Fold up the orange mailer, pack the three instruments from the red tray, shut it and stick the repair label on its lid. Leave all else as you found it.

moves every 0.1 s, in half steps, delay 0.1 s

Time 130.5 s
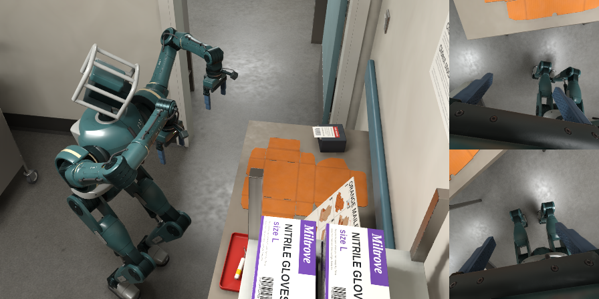C542 R436793564500600500448500414110e405750496 L477786636500600501448501415110e431743693

hold
R500496500 L500496500
R500482500e500482500 L500482500e500482500
R500466500e500464500 L500466500e500464500
R500452500e500454500 L500452500e500452500
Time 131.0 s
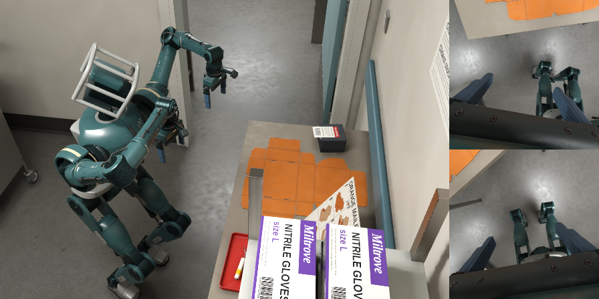C542 R436790564500600500448500414110e405748496 L477783636500600501448501415110e431741693

R500446500e499452502 L500444500e499452497
R500450500e499454502 L500448500e499454497
R500456500e500456500 L500456500e500456500
R500456500e500456500 L500458500e500456500
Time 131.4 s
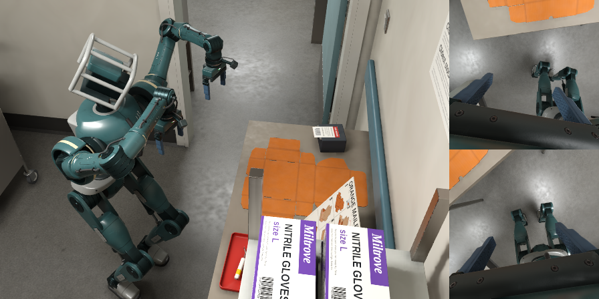C542 R436780564500600500448500414110e405738496 L477773636500600501448501414110e430731693

R500454500e500456500 L500456500e500456500
R500458500e500458500 L500460500e500458500
R500472500e501462498 L500472500e502464504
R500488500e502478497 L500488500e502478504
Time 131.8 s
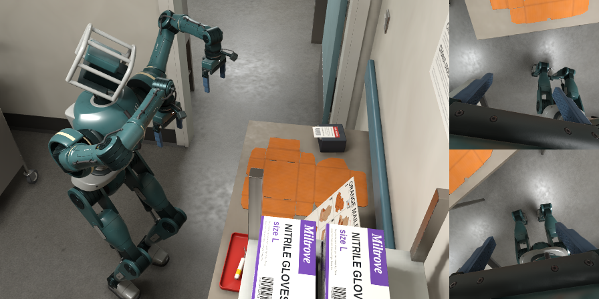C542 R436771564500600500448500414110e405729496 L477764636500600501448501414110e430722693

hold
hold
L500498500
hold
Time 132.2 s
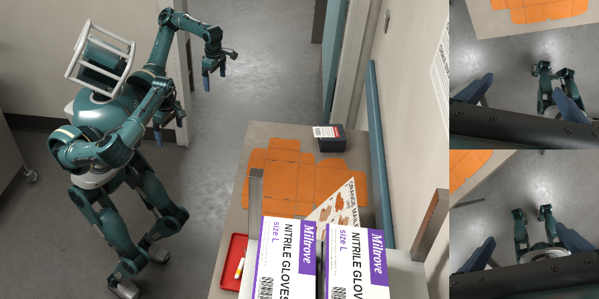C542 R436770564500600500448500414110e405727496 L477763636500600501448501415110e431720693

hold
R503500499
R509500501501496496500
R518504502504492491500
R528504502504488486500
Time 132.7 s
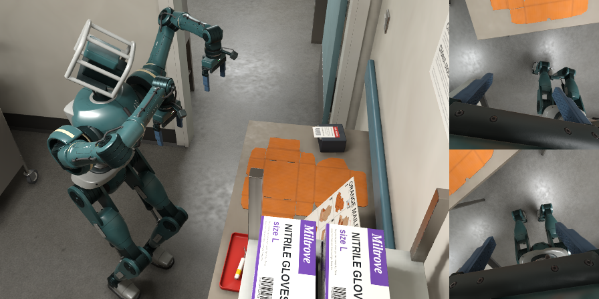C542 R437770564501600500449500414110e405727496 L477763636500600501448501415110e431720693

R539504502505486482500e496502495
R548504503506482477500e494500494
R557502502504476472500e495504489
R565500500503470466500e496508488
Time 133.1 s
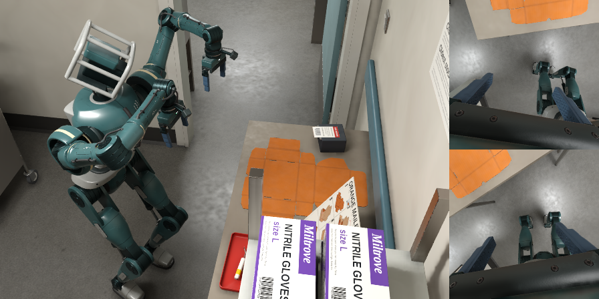C542 R445771564513599504459509409110e405728495 L477763636500600501448501415110e431720693

R574496501501466460500e496510485
R579490500498462456500e494512484
R585484499494458451500e492512483
R586476497489454445500e493516481
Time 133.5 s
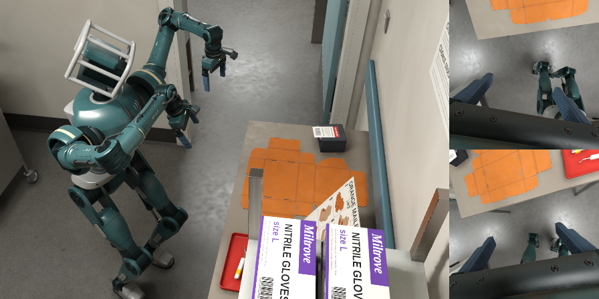C542 R459770565538592512486518403110e404730492 L477763636500600501448501415110e431720693

R585466499481450439500e492514480
R582460500474446435500e490514479
R577452501467444430500
R565446503458442426500
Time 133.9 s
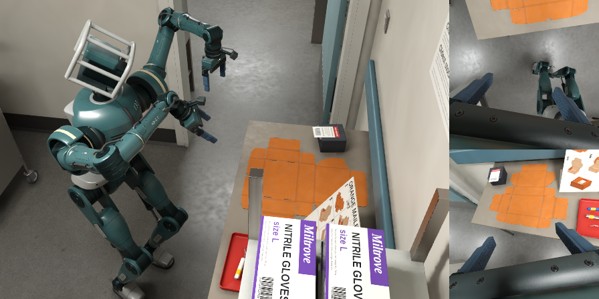C542 R479763565570568523532499405110e402734487 L477763636500600501448501415110e431720693

R553442507448440422500
R538442511441440420500
R522444517436442416500
R503448524430444415500
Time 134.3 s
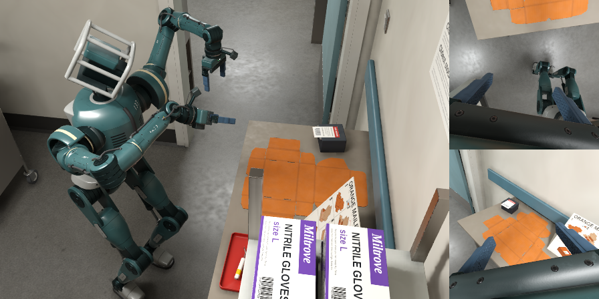C542 R489752566585538536552450431110e401737483 L477763636500600501448501415110e431720693

R486454529428446413500
R467462531426448412500
R451482534426448412500
R438502535424446413500
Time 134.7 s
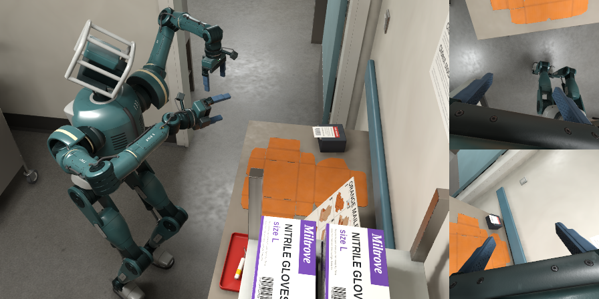C542 R486743572581509558520403487110e397739479 L477763636500600501448501415110e431720693

R430526530421446413500
R421550524418446414500
R418572515419446417500
R420590502420446422500
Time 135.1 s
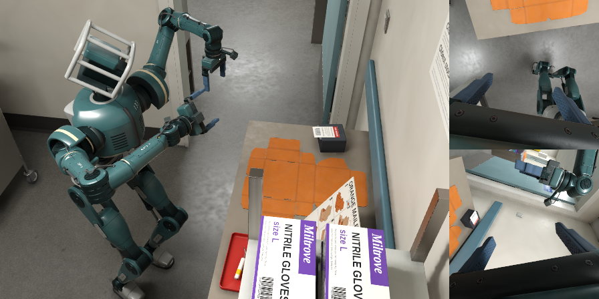C542 R472747578556505583454419536110e393743474 L477763636500600501448501415110e431720693

R422606487421444428500
R425616472423440432500
R432622454424440437500e481516485
R438624437427440444500e479516484
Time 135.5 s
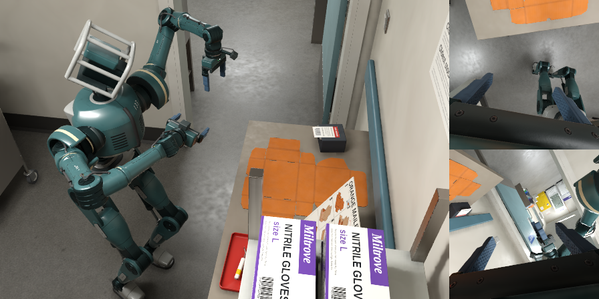C542 R456768576529532590409481536110e388745471 L477763636500600501448501415110e431720693

R446620426428440452500e483508489
R454612414431442459500e482510488
R460602406434444466500e484506492
R466592400437446472500e486504493
